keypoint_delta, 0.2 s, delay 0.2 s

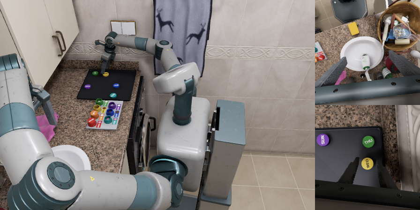R -373 988 1454, -33 94 9, 26 0 97, 51. L -377 618 533, 0 100 0, -22 0 -98, 128. Base. Camera 1918, -1 67 74, 100 1 0

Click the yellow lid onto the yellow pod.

R502528501 L500500500500500500500500500 B500500500
